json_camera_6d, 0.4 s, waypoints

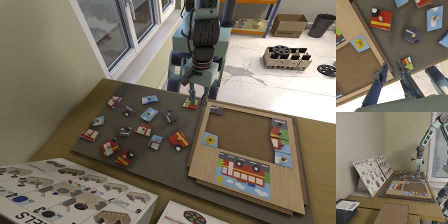R 121 -37 637, 8 63 77, -85 -37 38, 31. Base. Camera 576, -7 -62 -78
{"arm": {"position": [0.121, -0.037, 0.637], "rotation": [-0.527, 0.685, -0.504, -0.847, -0.370, 0.383], "gripper": 0.031}, "base": [0.000, 0.000, 0.000]}

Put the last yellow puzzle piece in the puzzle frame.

{"arm": {"position": [0.104, -0.077, 0.685], "rotation": [-0.757, 0.547, -0.357, -0.648, -0.565, 0.511], "gripper": 0.031}, "base": [0.000, 0.000, 0.000]}
